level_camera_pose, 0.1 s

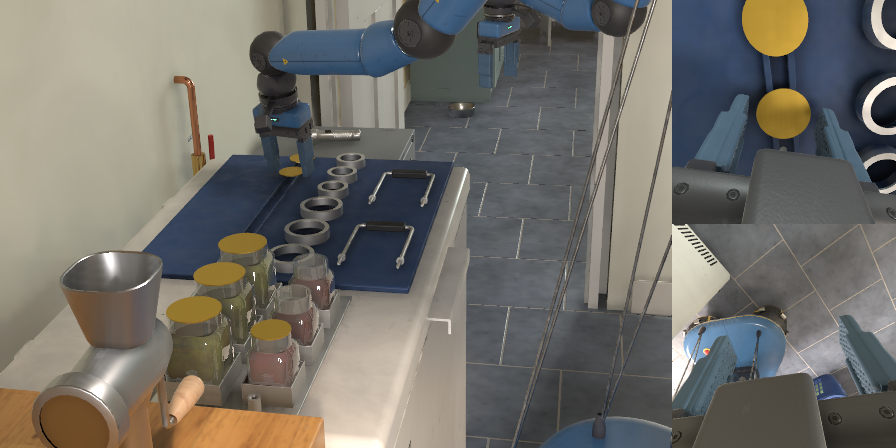R 319 592 2131, 0 100 0, 62 0 79, 94. L -113 643 1772, 8 98 15, 88 0 -47, 61. Base. Camera 677, -2 40 92, 100 5 0
R580648783500600500562500579094 L472661693508598515588500453061 B500500500

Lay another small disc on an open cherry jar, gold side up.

L472661693508598515588500453043
